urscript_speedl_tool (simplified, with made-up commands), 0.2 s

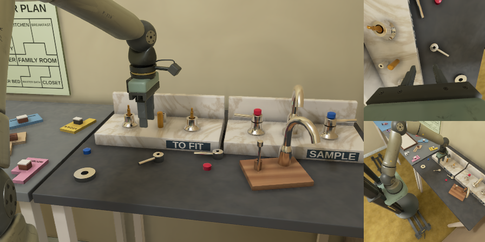R -105 356 860, 0 100 0, -24 0 -97, 45. Base. Camera 460, -1 39 92, 100 3 0

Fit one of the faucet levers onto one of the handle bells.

speedl(in_tool([0.069, 0.069, 0.059, -0.01, 0.01, -0.65]), a=5)
rq_move(151)
set_base([0.000, 0.000, 0.00])
